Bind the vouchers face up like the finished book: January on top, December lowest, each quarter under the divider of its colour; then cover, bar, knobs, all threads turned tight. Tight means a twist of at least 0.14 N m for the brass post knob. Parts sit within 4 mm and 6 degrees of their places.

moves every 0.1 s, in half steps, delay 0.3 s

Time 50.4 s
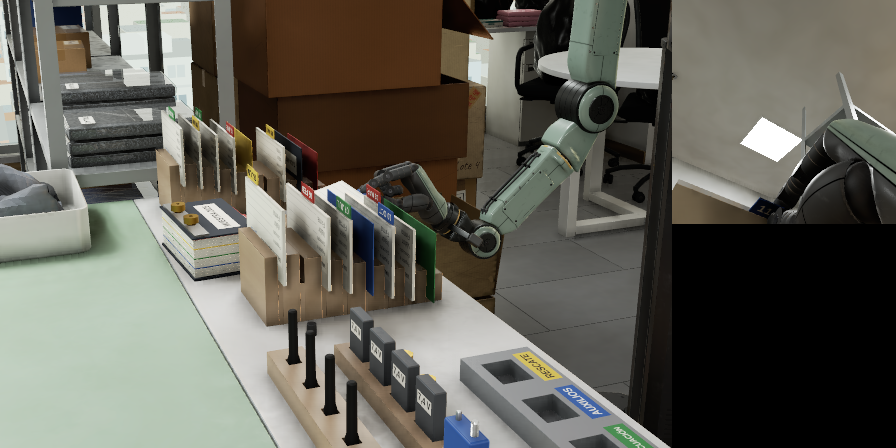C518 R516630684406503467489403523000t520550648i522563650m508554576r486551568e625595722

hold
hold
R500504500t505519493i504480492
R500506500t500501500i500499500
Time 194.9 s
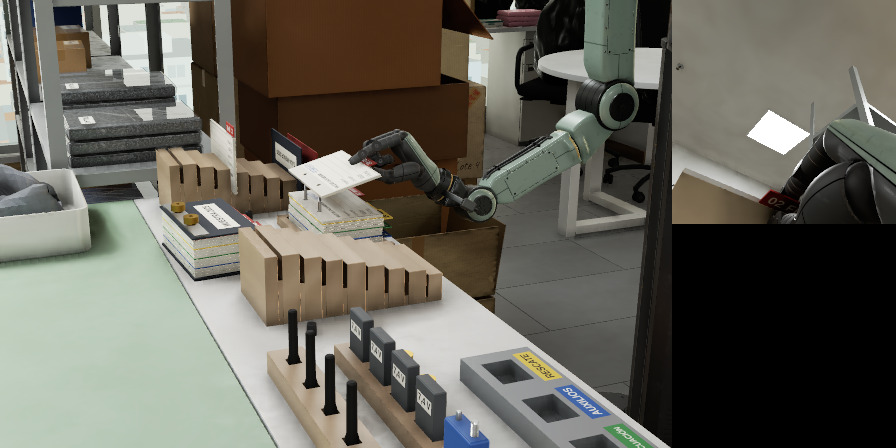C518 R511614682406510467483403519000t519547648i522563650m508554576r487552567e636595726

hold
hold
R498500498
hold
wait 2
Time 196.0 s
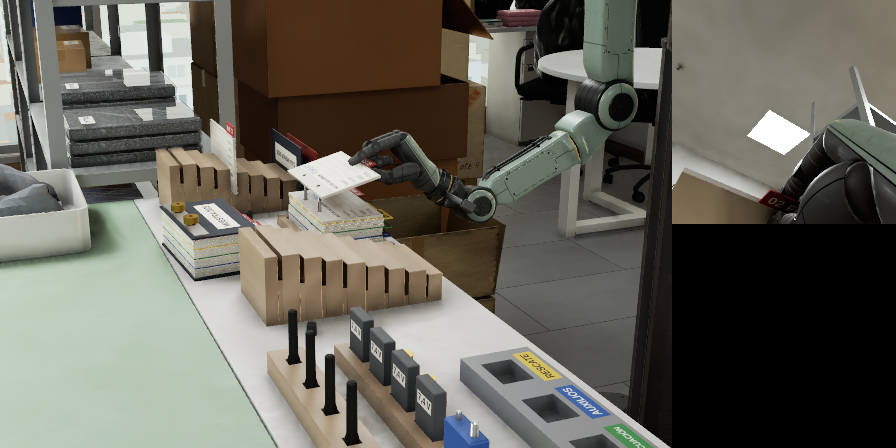C518 R511615682406510467483403519000t519547648i522563650m508554576r487552567e636595726

R500510500
R500510500
R500512500
R500512500
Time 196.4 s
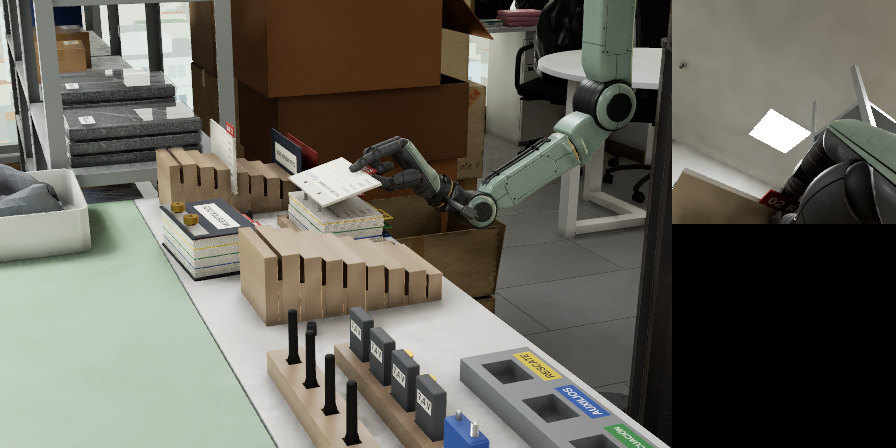C518 R511618682406511467483403518000t519547648i522563650m508554576r487552567e635595726

R500512500
hold
hold
hold
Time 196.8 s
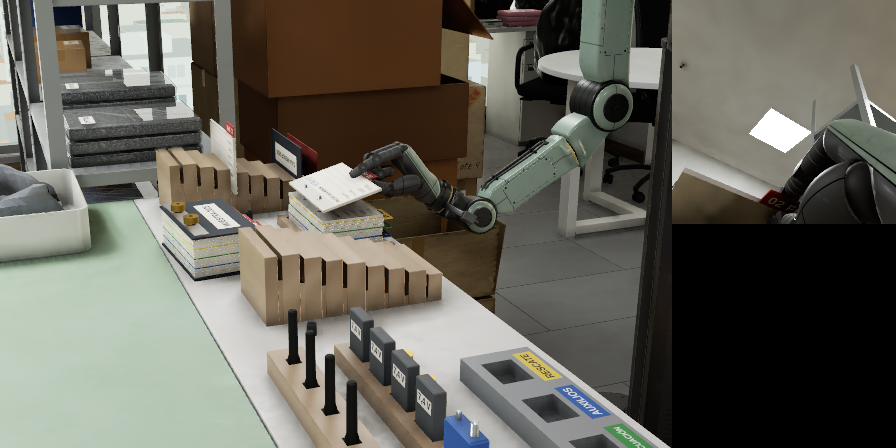C518 R511621682406511467482403518000t519547648i522563650m508554576r487552567e633595725

hold
hold
R502500502
hold
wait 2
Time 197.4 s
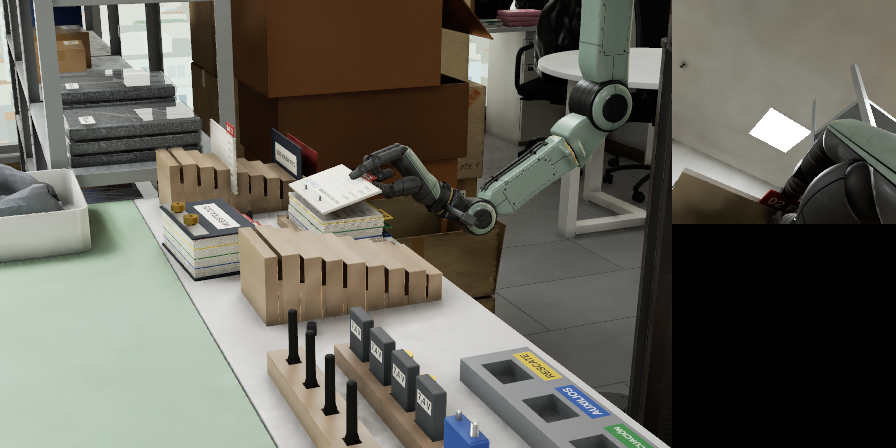C518 R511621682406511467482403518000t519547648i522563650m508554576r487552567e633595725

R500504500t504520493i503481492
R500506500t500501500i500499500
R502506500t500499500i500501500
R500506500
R500506500t500500499i500500499
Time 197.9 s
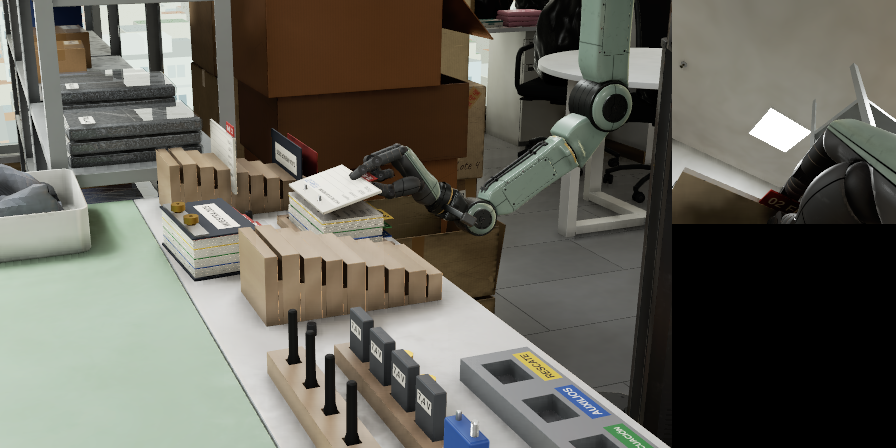C518 R511622683406511467482403518000t519547648i522564650m508554576r487552567e633595725

R504506501t501500499i500501499
R519502507t501496499i500505499m500500501r500500501
R533492512t501496500i499507500m500498504r500498506
R532472514t501495501m500499509
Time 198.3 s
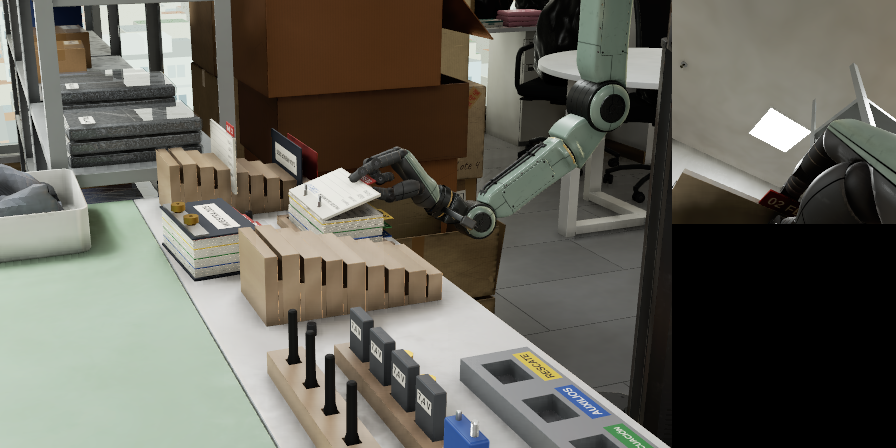C518 R511623683406511467482403519000t518544648i522565650m508554576r487552567e631595724

R516454513i499503501m500501506r500499506
R479440515501504494500m500500504r500499507
R442432517504508489500m500500503r500499506
R425436524507508483500m500500503r500499505
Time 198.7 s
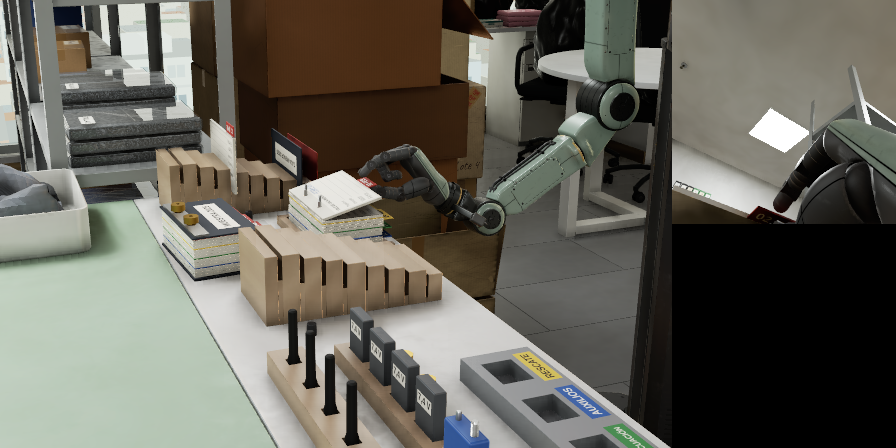C518 R516621685406511467482403518003t519539648i521571650m508552580r487550572e638595727

R422444529508508477500t501506499m500500503
R425452534509506473500t501508499m500500503
R427458536509506473500t501507499
R431466539511506471500t500503500m500500502
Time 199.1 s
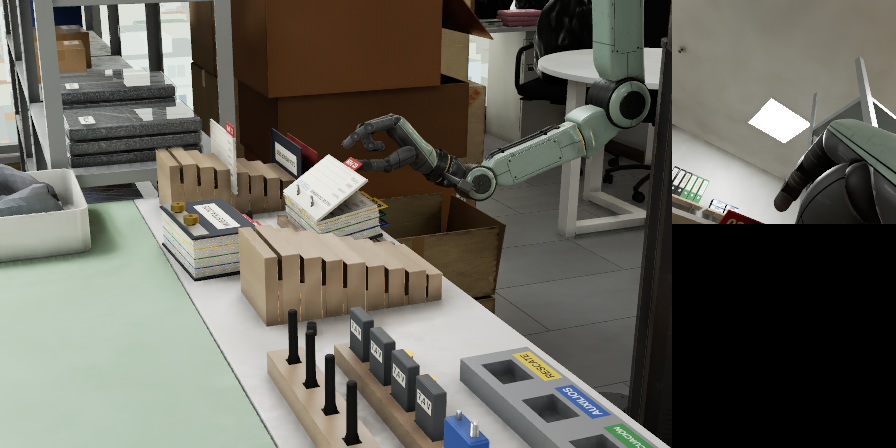C518 R506608689407520471474405516010t519533650i521572650m508552586r487549579e643594727

R431470539511504469500
R432474541510504467500
R434474544510502467500
R436476544510500467500
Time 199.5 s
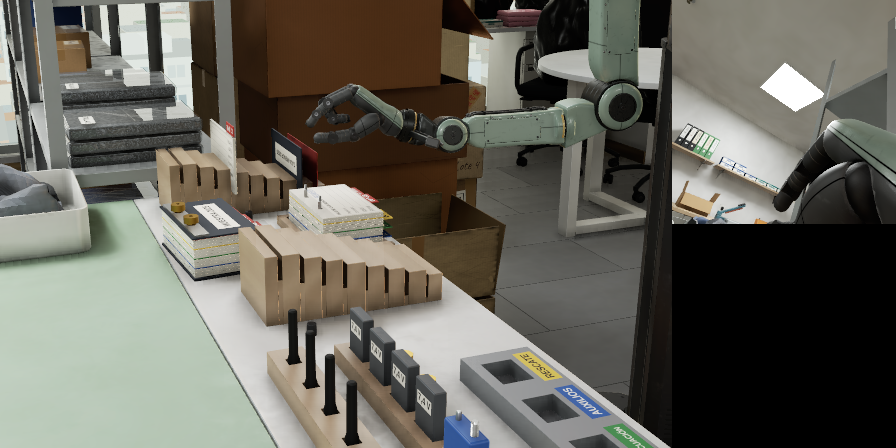C518 R490599696412541477456411510003t520541649i521572650m508552589r487549580e637595725

R434478544512500467500
R434478544512500466500
R436480544510498463500
R436482544510498463500
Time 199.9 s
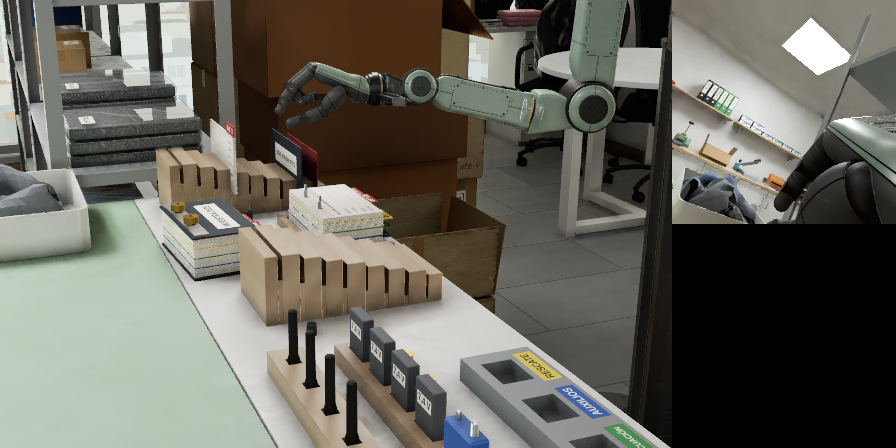C518 R476594705425563481435424504002t520541649i521572650m508552589r487549580e623595723

R438484542510498465500
R440488541510498465500
R443492539510496463500
R445496539510496465500
